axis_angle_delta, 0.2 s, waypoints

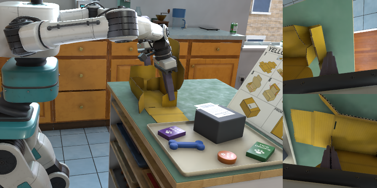R 571 -127 46, 28 2 -96, -8 100 0, 2. L 553 165 48, 15 -20 -97, -4 98 -21, 0. Base. Camera 187 -1207 433, 22 92 -32, 97 -22 6

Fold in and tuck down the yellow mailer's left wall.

right position: -0.1 0.2 -1.1; rotation: 0.39 0.63 0.68 0.6; gripper: 0.0
left position: 0.2 -1.6 1.3; rotation: -1.00 0.00 -0.07 7.0
base: 0.0 0.0 0.0
